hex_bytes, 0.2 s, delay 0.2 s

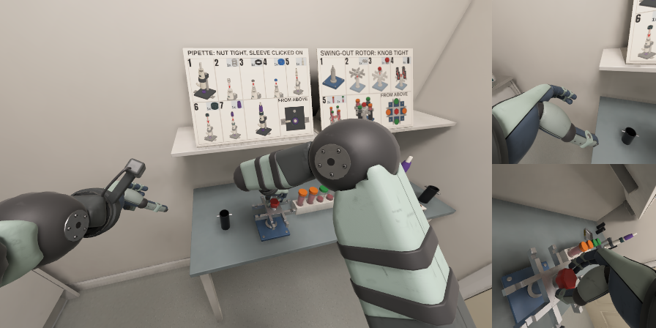R 106 463 415, 0 100 -1, 81 0 58, 41, tips 13 12 105, 19 66 106, 5 65 106, -8 35 49. L -207 269 248, 38 77 52, 81 -1 -58, 72, tips 12 3 105, 20 -81 105, 5 -81 105, -8 -34 56. Base. Head -12 35. Camera 610, 0 58 82, 100 0 0

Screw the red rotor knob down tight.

8028057FB8058052DE89980281D8008037E98008007EA80080080280D8058098018008008001BA800800800800800800800800800800800800800800800800800
